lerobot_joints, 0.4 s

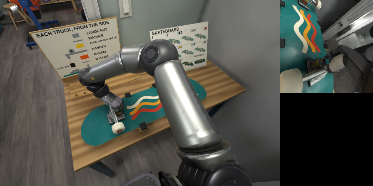R joints 116 9 43 82 135 93 11, 442 -71 122, 0 0 -100, -79 -62 0, 4, tips 8 27 103, 13 50 105, 5 38 53, -8 36 46. Torso joints 790. Base. Head -25 52. Camera 120 -34 636, 56 -26 -79, -42 -91 0
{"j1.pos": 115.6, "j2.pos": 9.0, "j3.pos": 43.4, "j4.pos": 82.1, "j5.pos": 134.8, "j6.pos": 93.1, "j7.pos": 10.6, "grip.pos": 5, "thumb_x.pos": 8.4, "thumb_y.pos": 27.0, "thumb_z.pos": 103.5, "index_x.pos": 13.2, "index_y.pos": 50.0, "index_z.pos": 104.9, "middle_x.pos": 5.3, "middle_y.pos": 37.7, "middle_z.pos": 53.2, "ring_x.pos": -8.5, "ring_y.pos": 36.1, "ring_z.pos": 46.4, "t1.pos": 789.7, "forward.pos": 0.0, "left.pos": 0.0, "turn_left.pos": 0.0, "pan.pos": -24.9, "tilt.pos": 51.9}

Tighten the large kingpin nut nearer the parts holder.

{"j1.pos": 115.1, "j2.pos": 9.2, "j3.pos": 43.4, "j4.pos": 80.9, "j5.pos": 136.9, "j6.pos": 93.2, "j7.pos": 13.3, "grip.pos": 0, "thumb_x.pos": 21.5, "thumb_y.pos": 55.9, "thumb_z.pos": 89.5, "index_x.pos": 19.2, "index_y.pos": 24.1, "index_z.pos": 91.9, "middle_x.pos": 5.3, "middle_y.pos": 37.7, "middle_z.pos": 53.1, "ring_x.pos": -8.5, "ring_y.pos": 36.2, "ring_z.pos": 46.3, "t1.pos": 789.7, "forward.pos": 0.0, "left.pos": 0.0, "turn_left.pos": 0.0, "pan.pos": -24.9, "tilt.pos": 51.9}
